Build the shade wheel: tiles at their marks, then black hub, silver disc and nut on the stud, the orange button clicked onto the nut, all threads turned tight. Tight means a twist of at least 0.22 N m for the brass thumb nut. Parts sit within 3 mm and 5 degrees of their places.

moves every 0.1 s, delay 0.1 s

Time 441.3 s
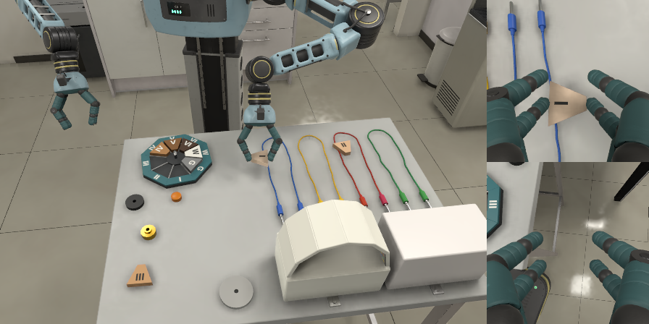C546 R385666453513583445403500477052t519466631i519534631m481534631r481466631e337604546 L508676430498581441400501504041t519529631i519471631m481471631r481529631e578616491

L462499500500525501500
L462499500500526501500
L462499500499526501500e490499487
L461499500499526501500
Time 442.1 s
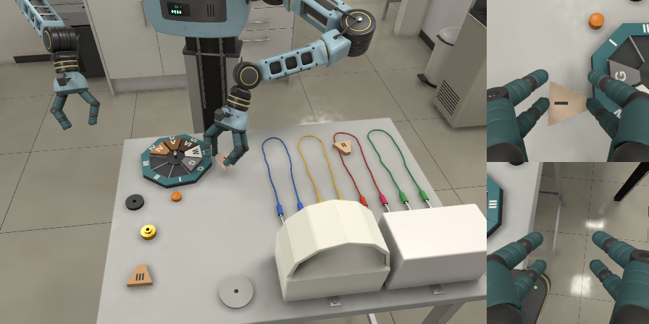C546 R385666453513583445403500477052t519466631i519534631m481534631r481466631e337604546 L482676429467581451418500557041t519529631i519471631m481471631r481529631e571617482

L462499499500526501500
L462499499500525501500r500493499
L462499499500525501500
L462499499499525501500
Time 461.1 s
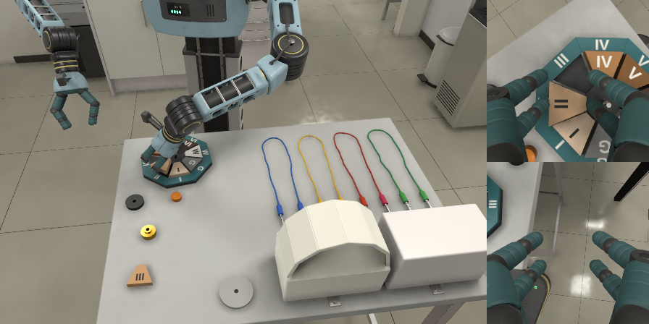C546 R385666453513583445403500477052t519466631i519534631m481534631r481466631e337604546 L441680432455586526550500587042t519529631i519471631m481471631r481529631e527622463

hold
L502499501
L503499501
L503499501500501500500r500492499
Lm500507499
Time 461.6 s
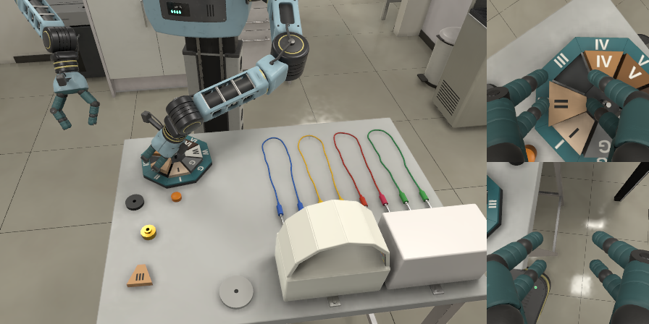C546 R385666453513583445403500477052t519466631i519534631m481534631r481466631e337604546 L441680432455586526550500587042t519529631i519471631m481471631r481529631e527622463

hold
hold
L501502501
L500505501
L500508502
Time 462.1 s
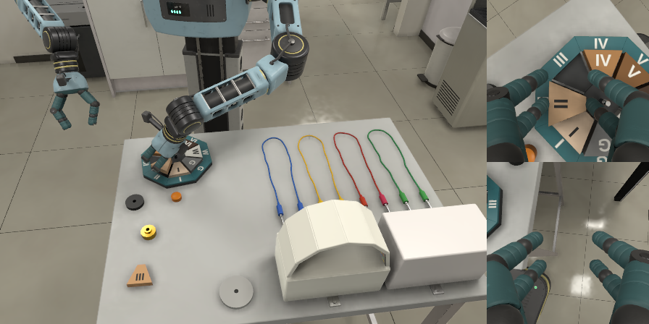C546 R385666453513583445403500477052t519466631i519534631m481534631r481466631e337604546 L442680432456586526550500586042t519529631i519471631m481471631r481529631e527622463

L500508501r500493499
L501507501
L501505501
hold
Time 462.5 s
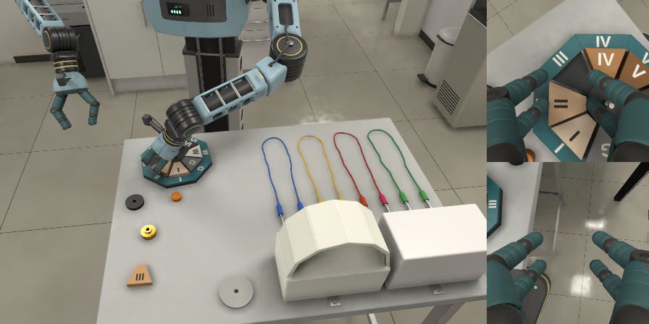C546 R385666453513583445403500477052t519466631i519534631m481534631r481466631e337604546 L441682432456586526551500586042t519529631i519471631m481471631r481529631e526623464

hold
Lm500508499
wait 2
Lt500505500i500495500m500502499r500498499
Lm500501499r500499499
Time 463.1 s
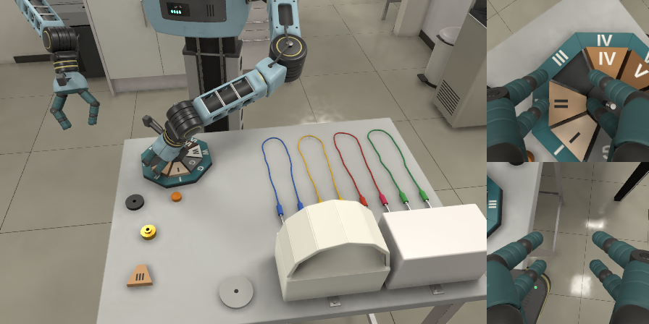C546 R385666453513583445403500477052t519466631i519534631m481534631r481466631e337604546 L441683432456586526550500586042t519529631i519471631m481471631r481529631e526624464

Lm500500499r500500499
Lm500500499r500501500
Lm500499500r500501500
Lm500498500r500502500
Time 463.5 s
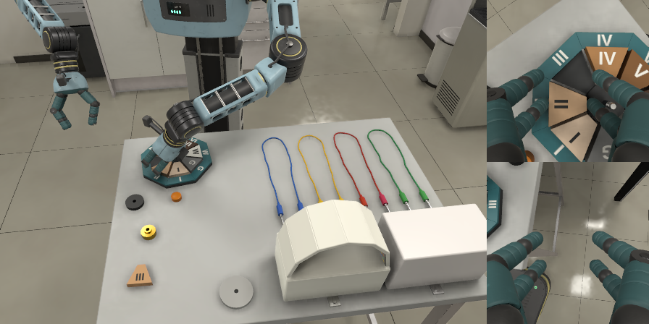C546 R385666453513583445403500477052t519466631i519534631m481534631r481466631e337604546 L441683432456586526550500586051t519534631i519467631m481470630r481531631e526624464

L501498501m500497500r500502500
L501497501r500503501
L501493501m500498501
L502486501
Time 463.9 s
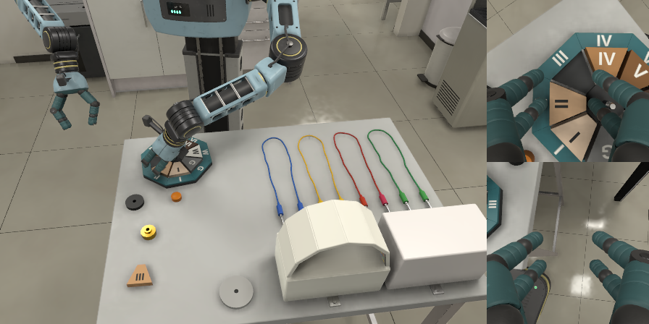C546 R385666453513583445403500477052t519466631i519534631m481534631r481466631e337604546 L441683432456586526551500586051t519534631i519467631m481467630r481533631e526624464

L502474501
L502461501e506481495
L501456501e506478495
L501460501
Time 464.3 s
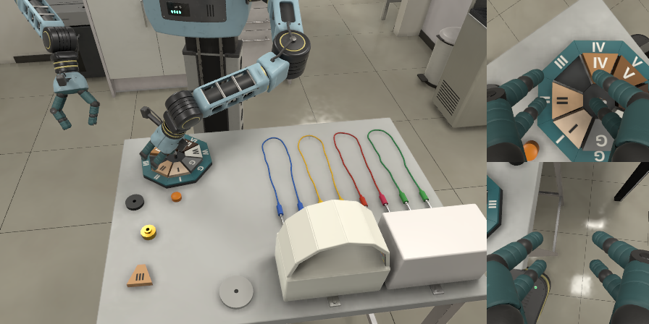C546 R385666453514583445403501477052t519466631i519534631m481534631r481466631e337604546 L442675432456586526550500586051t519534631i519466631m481466631r481534632e528621463

L501471501
L501483501
hold
hold
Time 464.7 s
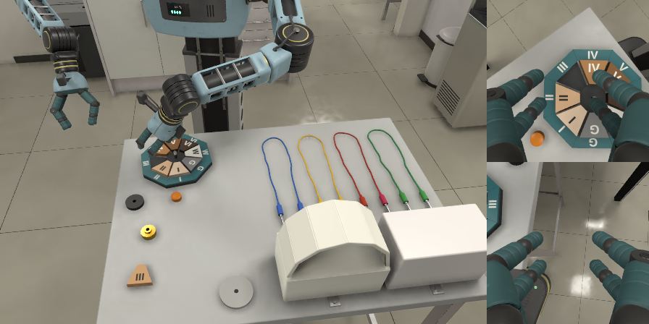C546 R385666453513583445403500477052t519466631i519534631m481534631r481466631e337604546 L441666432456586526550500586051t519534631i519466631m481466631r481534632e529615462

hold
hold
B503501498
B511504491
B523508481
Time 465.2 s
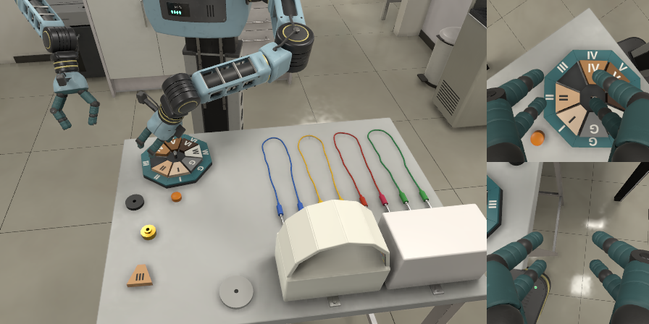C546 R385666453513583445403500477052t519466631i519534631m481534631r481466631e337604546 L441665432456586526551500586051t519534631i519466631m481466631r481534632e529615461

B534512471
B543515464
L501501498 B549517460
B552518458
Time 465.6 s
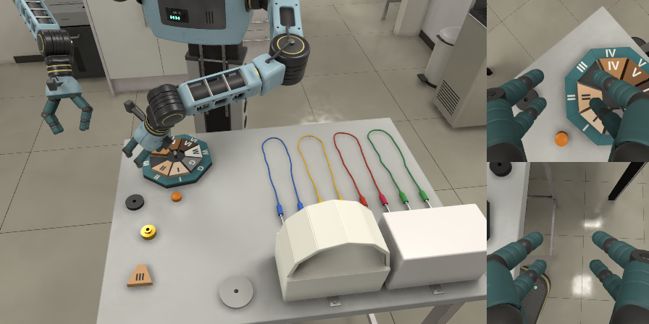C546 R380666446509583444401500485052t519466631i519534631m481534631r481466631e339605542 L435665421458586529557500582051t519534631i519466631m481466631r481534632e524615443

B551518458
B546516461
B539513467
B529510476
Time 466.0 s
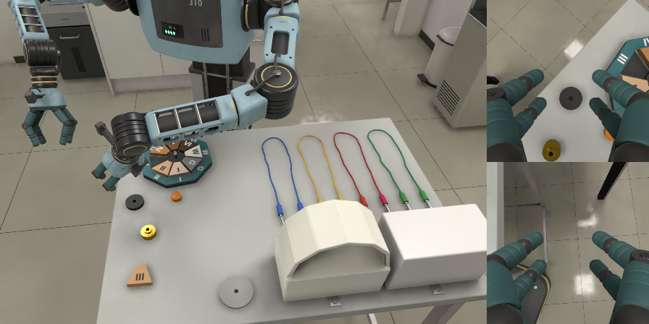C546 R372666434502583444400500497052t519466631i519534631m481534631r481466631e343604536 L423666403462586535567500574051t519534631i519466631m481466631r481534632e514615414

B518507485
hold
hold
hold
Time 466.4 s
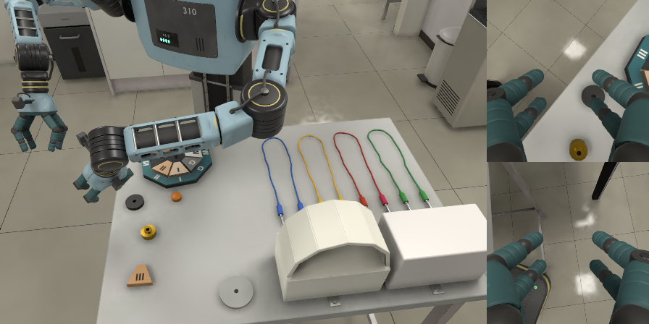C546 R368666430499583444400501502052t519466631i519534631m481534631r481466631e344604533 L417666396464586536570500571051t519534631i519466631m481466631r481534632e509615403

hold
hold
hold
hold
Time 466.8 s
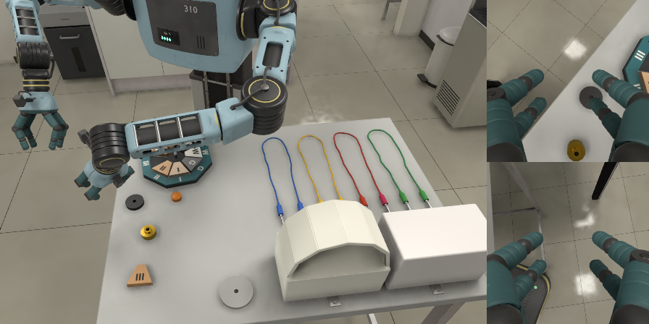C546 R368666431499583444400501502052t519466631i519534631m481534631r481466631e344604533 L417665397464586536570500571051t519534631i519466631m481466631r481534632e509615403

hold
hold
hold
hold
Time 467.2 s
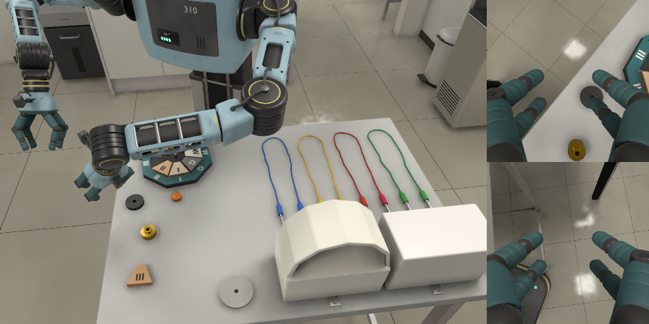C546 R368666431499583444400500502052t519466631i519534631m481534631r481466631e344604533 L417665397464586536570500571051t519534631i519466631m481466631r481534632e509615403

L504500495500497500500
L508501488500493500500
L513502478500487500500
L517503469500483500500
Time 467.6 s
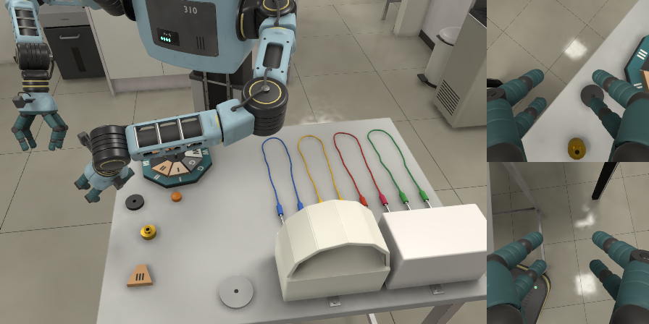C546 R368666431499583444400501502052t519466631i519534631m481534631r481466631e344604533 L418666395463586535568500573051t519534631i519466631m481466631r481534632e510615403

L520503463500479500500
L522503460500477500500
L522504458500476501500
L523504458500476500500
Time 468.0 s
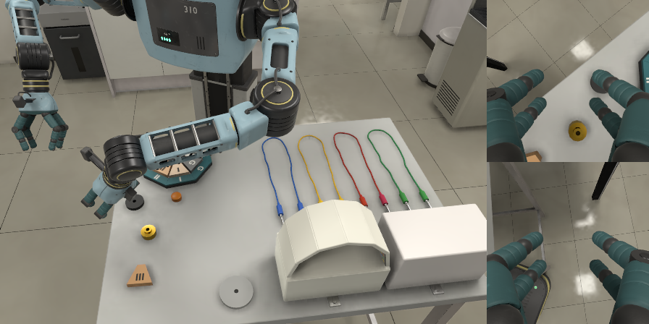C546 R368666431499583444400500502052t519466631i519534631m481534631r481466631e344604533 L423667384456586527552499585051t519534631i519466631m481466631r481534632e516615403

L523504458499476500500
L522503458499476500500
L522504458499476500500
L522504458500476500500
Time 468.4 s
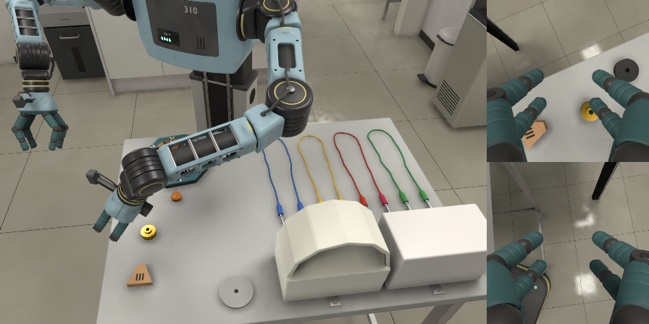C546 R368666431499583444400500502052t519466631i519534631m481534631r481466631e344604533 L429668371451586515528499596051t519534631i519466631m481466631r481534632e522615402

L522507459500477500500
L520511461500478500500
L516518469499482500500
L512524479499488500500
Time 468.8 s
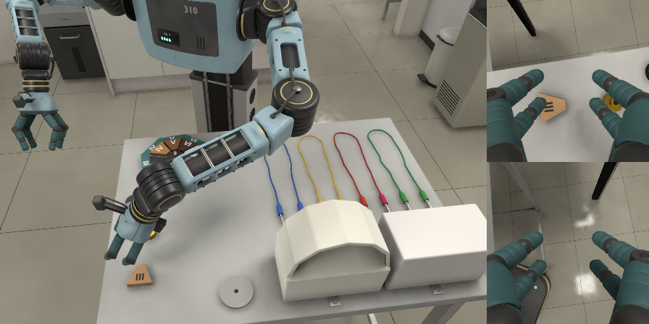C546 R368666431499583444400500502052t519466631i519534631m481534631r481466631e344604533 L436670357449586502503499600051t519534631i519466631m481466631r481534632e524615403

L507527490499493500500
L504526496
L502519499
hold
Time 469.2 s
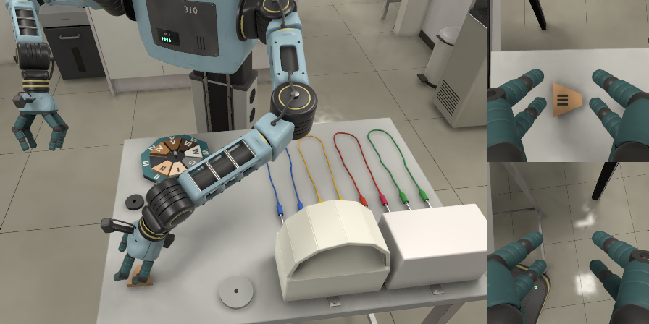C546 R368666431499583444400500502052t519466631i519534631m481534631r481466631e344604533 L439678351449586496492500600051t519534631i519466631m481466631r481534632e524618403

hold
hold
hold
hold
hold
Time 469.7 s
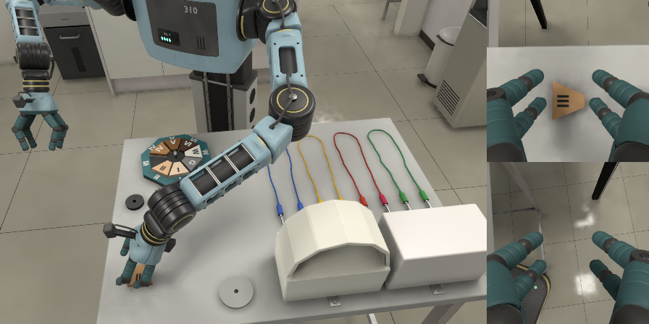C546 R368666431499583444400500502052t519466631i519534631m481534631r481466631e344604533 L439681351449586496491500600051t519534631i519466631m481466631r481534632e523620404

L500499501
L500499502
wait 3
L501503501
L501508501
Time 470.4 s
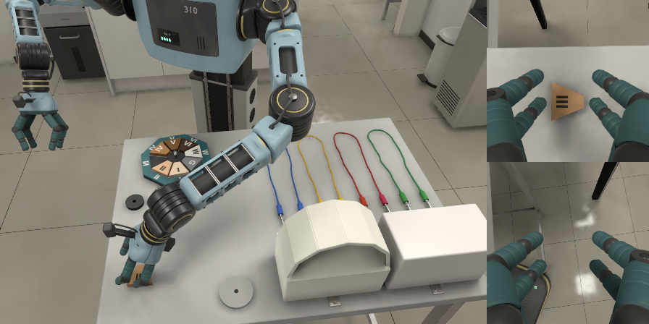C546 R368666431499583444400500502052t519466631i519534631m481534631r481466631e344604533 L438681351449586496491500600051t519534631i519466631m481466631r481534632e523620404

L501511501
L501513501
L501511501
L501508501
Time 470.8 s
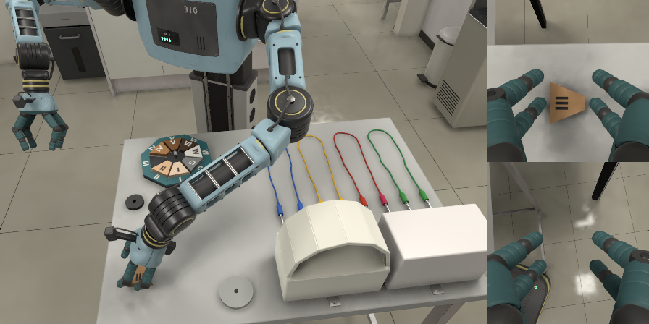C546 R368666431499583444400500502052t519466631i519534631m481534631r481466631e344604533 L438685351449586496491500600051t519534631i519466631m481466631r481534632e523621404

L501504501
L501502501
hold
hold
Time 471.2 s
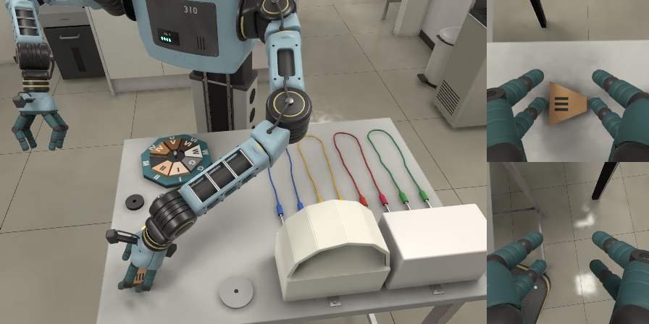C546 R368666431499583444400500502052t519466631i519534631m481534631r481466631e344604533 L438686351449586496491500600051t519534631i519466631m481466631r481534632e522622404

hold
Lt500495500i500505500m500505500r500495500
Lt500493499i500510498m500511498r500489498
Lt500496500i500504500m500504500r500495500
Lt500492498i500512497m500512497r500488497
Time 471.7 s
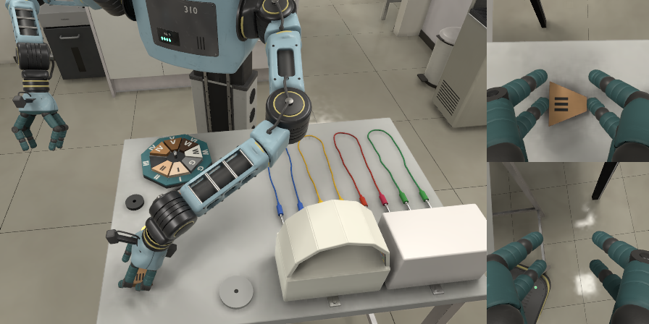C546 R368666431499583444400500502052t519466631i519534631m481534631r481466631e344604533 L438686351449586496491500600041t519529631i519472630m481471631r481530631e522622404

L501498501t500501500i500498501m500501500r500499500
L501495501
L501491501
L501486501m500501500
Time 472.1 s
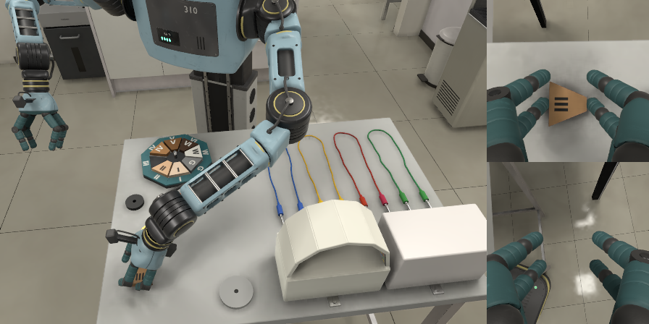C546 R368666431499583444400500502052t519466631i519534631m481534631r481466631e344604533 L438686351449586496491500600040t519528631i519473631m481470631r481530631e522622404

L501483501i500499500r500498500
L502485501
Lm500502500
Lr500497500
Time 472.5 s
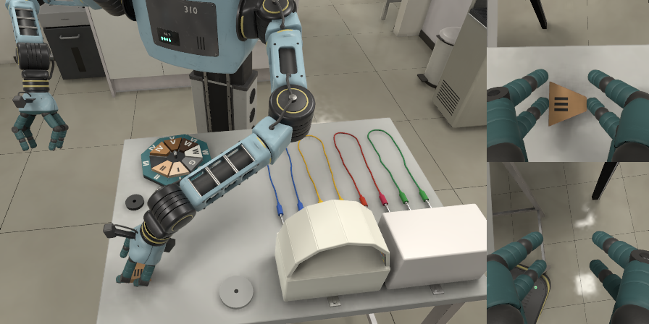C546 R368666431499583444400500502052t519466631i519534631m481534631r481466631e344604533 L439681351449586496491500600042t519529631i519471631m481470631r481530631e523620404

hold
Lr500497499
Lm500503499
L501498501r500497499
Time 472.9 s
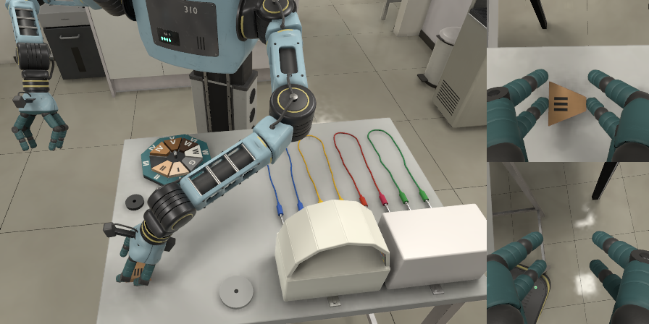C546 R368666431499583444400500502052t519466631i519534631m481534631r481466631e344604533 L439681351449586496491500600042t519529631i519471631m481470631r481529631e524620404

L501494501500501501500
L501489504500502501500
L501487516500507501500m500504500
L500488531500513500500
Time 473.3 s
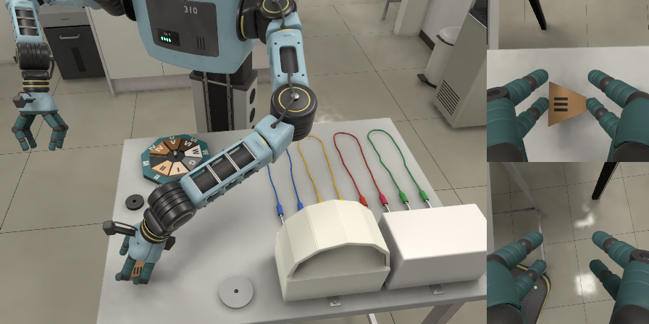C546 R368666431499583444400500502052t519466631i519534631m481534631r481466631e344604533 L439679352448586496493500600042t519529631i519471631m481470631r481529631e524619404

L501491544500520500500
L500494552500524500500
L501497557500526500500m500504499r500496499e515498502
L500499558500526500500
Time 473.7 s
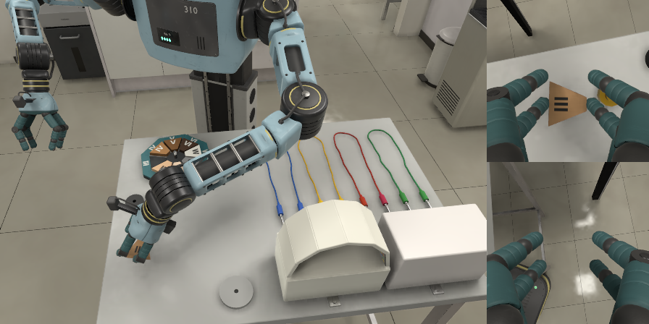C546 R368666431499583444400500502052t519466631i519534631m481534631r481466631e344604533 L438676365449586506513500599042t519529631i519471631m481470631r481530631e529619404

L500500559500527500500
L500500559501527500500
L500500560501527500500
L501500559501527500500
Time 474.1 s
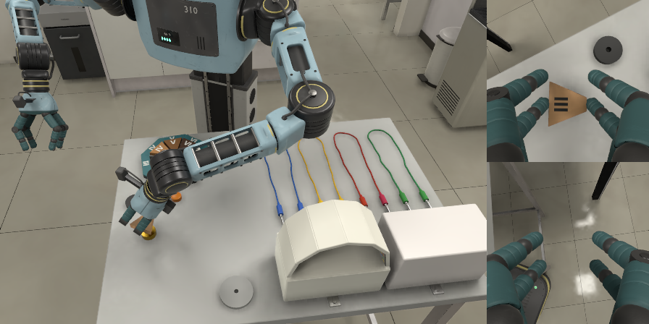C546 R368666431499583444400500502052t519466631i519534631m481534631r481466631e344604533 L438676384452586520540501591042t519529631i519471631m481470631r481529631e533618405

L501500559500527500500m500505499
L500500559500527500500
L500500560501527500500r500495500
L500500560501527499500
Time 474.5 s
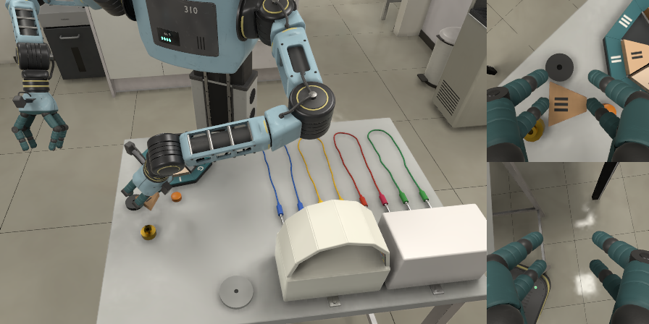C546 R368666431499583444400500502052t519466631i519534631m481534631r481466631e344604533 L438676402460586533565501576042t519529631i519471631m481471631r481530631e534619405

L500500559501527499500
L500500559500527500500
L500500558500526500500e481502498
L499500558500526500500e478502498
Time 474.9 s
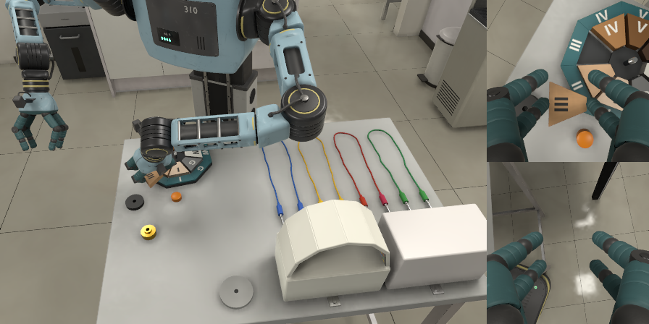C546 R368666431499583444400500502052t519466631i519534631m481534631r481466631e344604533 L438677421472586543584501554042t519529631i519471631m481471631r481530631e530621405

L500501555500524500500e476501498
L500503549501522500500e477505500
L500507534501515500500
L501510519501509500500r500494499
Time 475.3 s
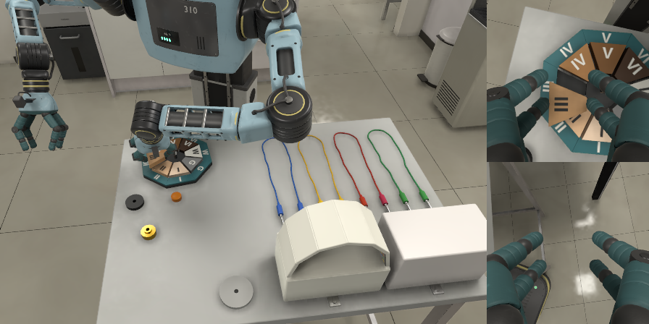C546 R368666431499583444400500502052t519466631i519534631m481534631r481466631e344604533 L438677438484586548595501530042t519529631i519471631m481471631r481530631e523621404

L501509508
Lm500505500
hold
hold
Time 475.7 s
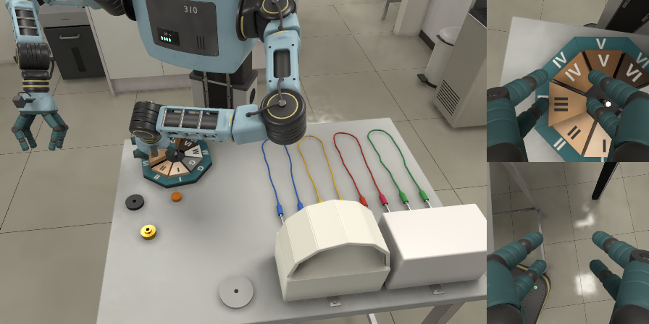C546 R368666431499583444400500502052t519466631i519534631m481534631r481466631e344604533 L438680441487586550597500525042t519529631i519471631m481471631r481529631e520623405

Lm500506499
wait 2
L502502500r500494498
L502505500
L502507500
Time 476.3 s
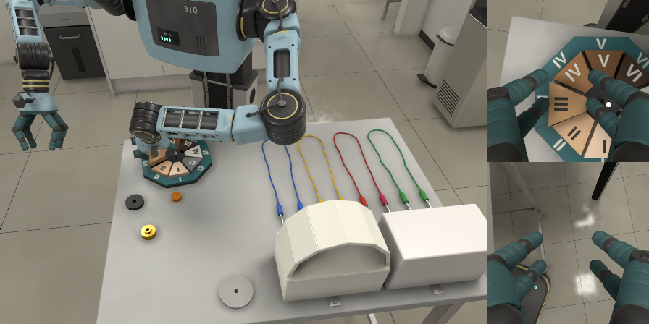C546 R368666431499583444400500502052t519466631i519534631m481534631r481466631e344604533 L438680441487586550597500525042t519529631i519471631m481471631r481529631e520623405

L501508500
L501506501
L501504501m500506498r500494499
L501502500
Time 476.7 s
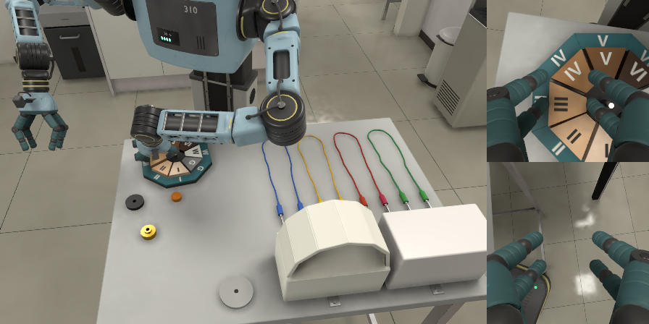C546 R368666431499583444400500502052t519466631i519534631m481534631r481466631e344604533 L438683441487586550597500525042t519529631i519471631m481471631r481529631e520625405

L501501500
hold
hold
Lt500505500i500495500m500501499r500499500
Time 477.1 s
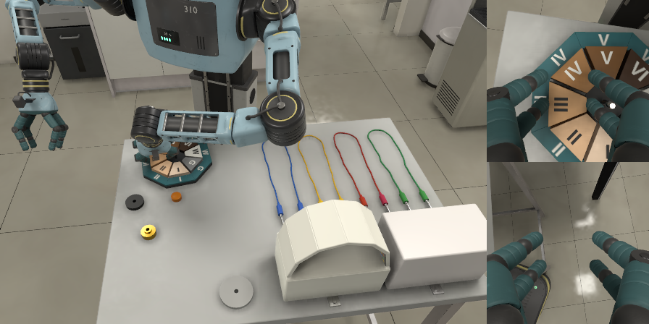C546 R368666431499583444400500502052t519466631i519534631m481534631r481466631e344604533 L438683441487586550597500525042t519529631i519471631m481471631r481529631e520625405

Lm500500499r500501500
Lm500499500
Lr500501500
Lm500499500r500502500
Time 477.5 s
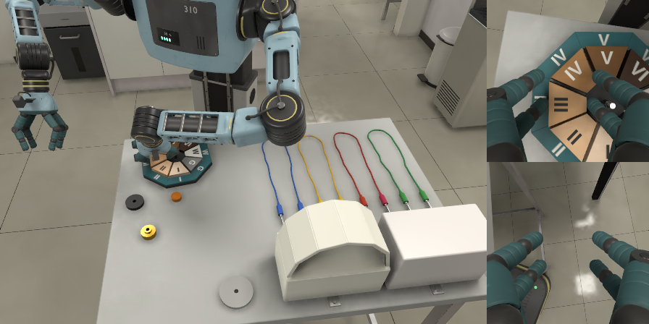C546 R368666431499583444400500502052t519466631i519534631m481534631r481466631e344604533 L438683441487586550597500525051t519534631i519467631m481469630r481530631e520625405

L501498501m500498500r500503500
L501496501m500497501
L501489501
L501483499500498500500
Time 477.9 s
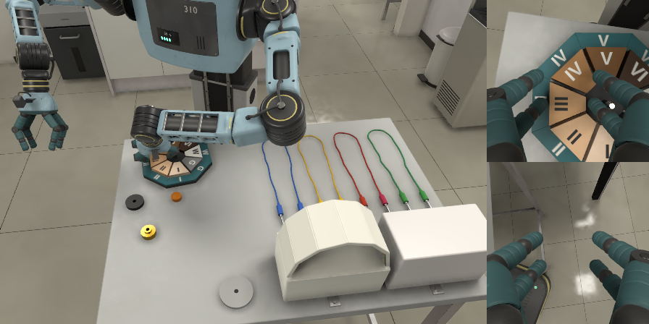C546 R368666431499583444400500502052t519466631i519534631m481534631r481466631e344604533 L438683441487586550597500525051t519534631i519467631m481467631r481533631e520625405

L500482494500493500500r500501500
L498486487501487500500
L496492481501481501500
L494496476501477501500
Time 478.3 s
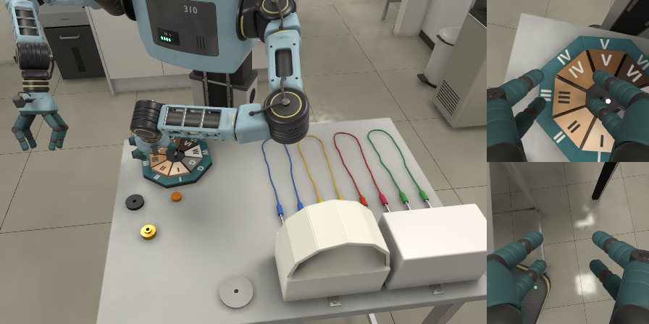C546 R368666431499583444400500502052t519466631i519534631m481534631r481466631e344604533 L437678439483586549594500533051t519534631i519467631m481466631r481533631e522623404

L493498474501475501500
L493499474502474501500
L493499474502474502500
L493500474502474502500
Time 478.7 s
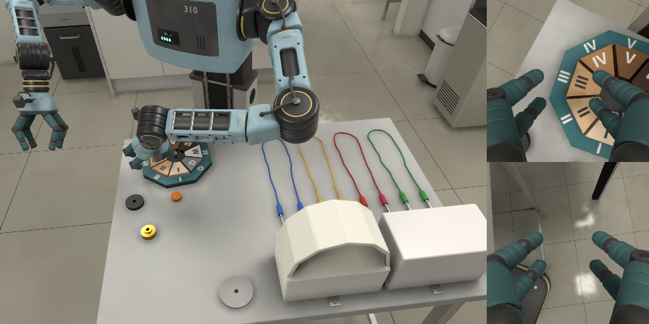C546 R368666431499583444400500502052t519466631i519534631m481534631r481466631e344604533 L434677431469585544582500557051t519534631i519466631m481466631r481534631e527622405

L493500473501474502500
L493500474501474501500
L493499474501474501500
L492499474501474502500e507496500
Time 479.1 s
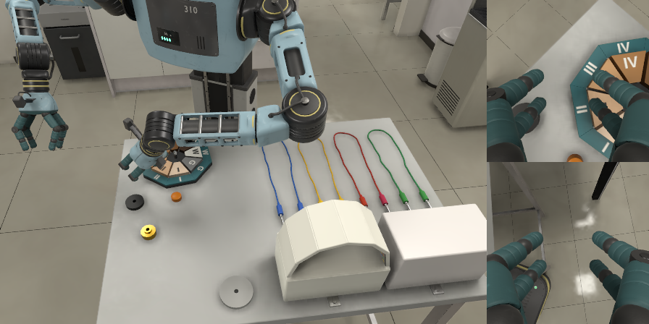C546 R368666431499583444400500502052t519466631i519534631m481534631r481466631e344604533 L431677422457583535562500578051t519534631i519466631m481466631r481534631e531623405

L492499474500474502500
L492500474500474502500
L493500474500474502500
L493500475500474502500
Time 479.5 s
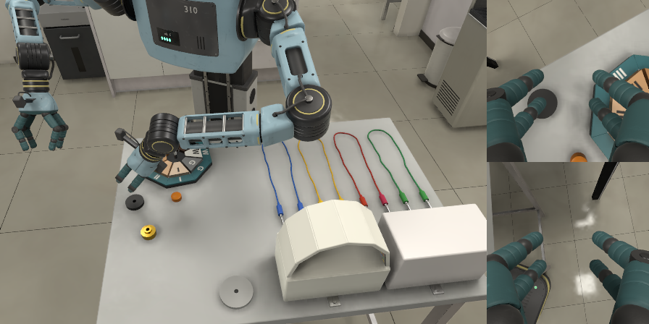C546 R368666431499583444400500502052t519466631i519534631m481534631r481466631e344604533 L428677413448582521537500593051t519534631i519466631m481466631r481534631e533621405

L493502476500476502500
L494506479500479502500
L495510486500485502500
L498513493500491501500
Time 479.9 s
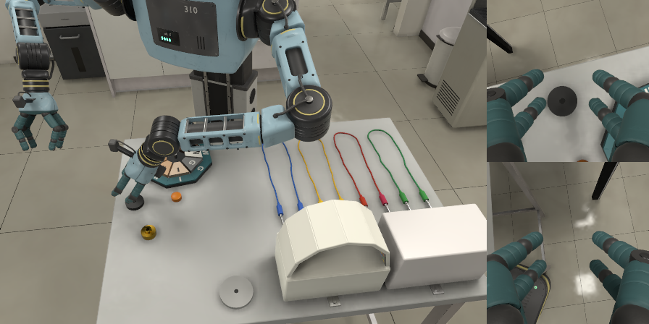C546 R368666431499583444400500502052t519466631i519534631m481534631r481466631e344604533 L426678405442581508513500599051t519534631i519466631m481466631r481534631e533622406

L500510498
L501506500
hold
hold
